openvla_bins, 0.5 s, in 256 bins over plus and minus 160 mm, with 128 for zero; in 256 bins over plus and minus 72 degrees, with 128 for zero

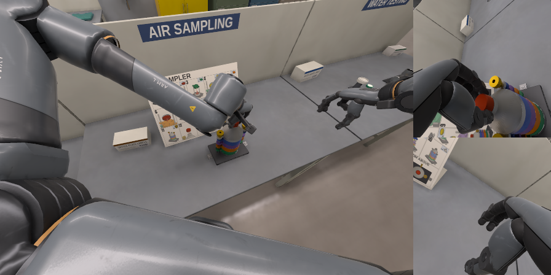R 435 -73 480, 0 58 82, -18 -80 57, 65, tips 17 6 123, 27 88 125, 6 88 125, -13 41 67. L 105 -57 509, -11 46 88, -70 59 -40, 23, tips 16 -25 123, 25 -65 124, 6 -64 124, -14 -43 56. Base. Camera 586, 0 -58 -81

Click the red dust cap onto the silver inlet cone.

128 128 128 128 128 128 174 128 128 128 128 128 128 128 128 128 128 128 128 129 123 123 129 129 127 21 128 128 128 128 128 128 128 128 128 128 128 128 128 128 128
